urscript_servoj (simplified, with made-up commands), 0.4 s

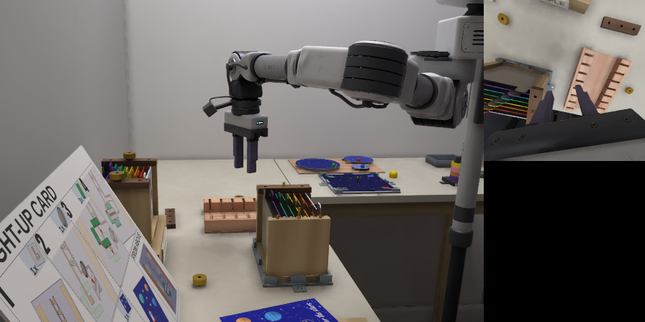R joints -69 102 86 119 77 88 85, 654 56 182, 0 0 -100, 70 -71 0, 42. Torso joints 654. Base. Camera 455 1110 454, 19 -95 -24, -98 -19 1
servoj([-1.1964, 1.7794, 1.4980, 2.0815, 1.3479, 1.5322, 1.4774])
rq_move(157)
set_torso([0.654])
set_base([0.000, 0.000, 0.0000])

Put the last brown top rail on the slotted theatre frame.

servoj([-1.0314, 1.7742, 1.5827, 1.8936, 1.3781, 1.4933, 1.1927])
